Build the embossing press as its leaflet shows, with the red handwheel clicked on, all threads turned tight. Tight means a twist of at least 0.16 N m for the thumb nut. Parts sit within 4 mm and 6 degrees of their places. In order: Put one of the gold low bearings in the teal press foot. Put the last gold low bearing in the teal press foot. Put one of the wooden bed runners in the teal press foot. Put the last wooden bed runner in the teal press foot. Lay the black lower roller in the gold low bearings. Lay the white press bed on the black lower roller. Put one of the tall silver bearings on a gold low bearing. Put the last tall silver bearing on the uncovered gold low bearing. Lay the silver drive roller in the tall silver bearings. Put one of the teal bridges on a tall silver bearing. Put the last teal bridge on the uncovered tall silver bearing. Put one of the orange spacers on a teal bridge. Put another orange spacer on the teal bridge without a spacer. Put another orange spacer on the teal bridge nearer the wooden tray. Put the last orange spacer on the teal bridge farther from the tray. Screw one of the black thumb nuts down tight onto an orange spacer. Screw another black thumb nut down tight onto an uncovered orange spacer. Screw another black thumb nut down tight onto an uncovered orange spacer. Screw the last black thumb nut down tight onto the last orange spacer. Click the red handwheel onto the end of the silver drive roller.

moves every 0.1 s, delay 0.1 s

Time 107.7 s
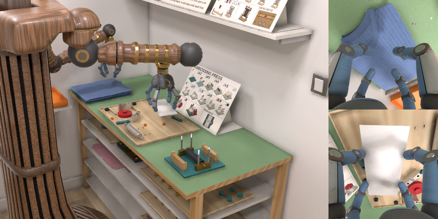C523 R501726784500600501412500547119t500431679i571506679m505569679r431495679e528628690 L415724907500600500563500422070t500545679i545500679m500455679r455500679e335691851

R519490444499521500500e504493444
R519490443499521500500e500493445
R520490443499521501500e497491444 Le503498501
R520491443499521501500e494490444
R519492443499520500500e491492445
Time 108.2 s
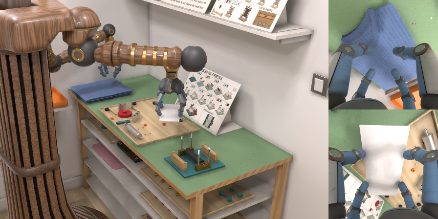C523 R512721753500600501438500579119t500431679i571506679m505569679r431495679e529622657 L415724907500600500563500422070t500545679i545500679m500455679r455500679e335690851

R519491444499520500500e487491447
R519494444499521501500e484493448
R519495444500521500500e480495447
R519495444500521500500e477495449
R519496444499521500500e476494454
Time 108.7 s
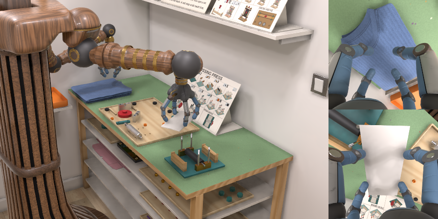C523 R523718722500600501474499597119t500431679i571506679m506569679r431494679e520618624 L415724907500600500563500422070t500545679i545500679m500455679r455500679e335691851

R519496444499521500500e474495457
R518498446499520500500e474496461
R516499453499518500500e477495468
R513499460499515500500e481498477
R511501467499512500500e484500481
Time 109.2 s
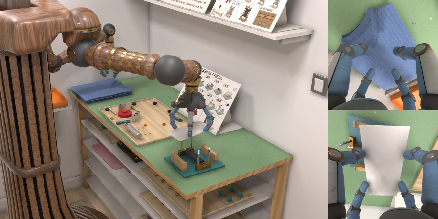C523 R533716693500600500512500599119t500431679i571506679m506569679r431494679e505615599 L415723907500600500563500422070t500545679i545500679m500455679r455500679e335690851

R509503473500510500500e487502486
R506509480500507500500e492504491
R503517488499504500500e499510498
R502520494499502499500e502512501
R500521499e504513503
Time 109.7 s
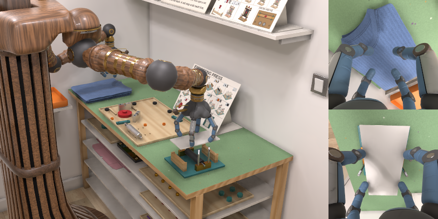C523 R538723682500600500527500596119t500431679i571506679m506569679r431494679e498617591 L415723907500600500563500422070t500545679i545500679m500455679r455500679e335691851

R499520500e504514504 Le502500500
R498520500500500500500e503514503
R498519500e504513505
R499517500e504512505
R499509500
